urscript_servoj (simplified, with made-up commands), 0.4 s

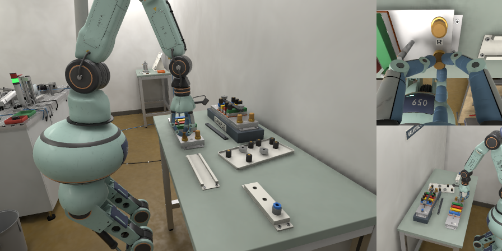R joints 17 15 136 7 21 97, 295 -96 59, 0 0 -100, -51 -86 0, 14, tips 0 -15 146, 15 4 146, -9 11 146. Torso joints 267. Base. Camera 125 -886 390, 22 91 -35, 97 -25 -4
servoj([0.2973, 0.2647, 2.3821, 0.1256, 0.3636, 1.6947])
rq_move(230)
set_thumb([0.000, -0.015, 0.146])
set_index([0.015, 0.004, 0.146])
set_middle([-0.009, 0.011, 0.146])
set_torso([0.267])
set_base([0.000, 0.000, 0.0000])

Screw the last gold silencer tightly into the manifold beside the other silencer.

servoj([0.2996, 0.2627, 2.3873, 0.1385, 0.3547, 1.7516])
rq_move(255)
set_thumb([0.000, 0.000, 0.138])
set_index([-0.010, 0.000, 0.133])
set_middle([0.005, -0.011, 0.132])
set_base([0.000, 0.000, -0.0001])
